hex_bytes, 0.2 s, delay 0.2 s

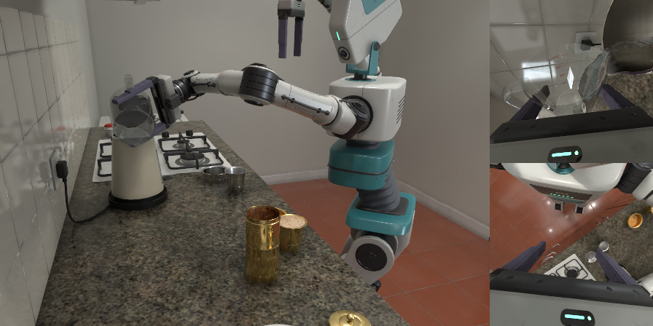R 154 62 1350, 0 100 0, -46 0 -89, 128. L -308 218 978, -59 30 -75, 15 95 26, 115. Camera 492, 0 32 95, 100 0 0

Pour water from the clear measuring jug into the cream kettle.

8008008008008008000007DC83E8227508407192E0
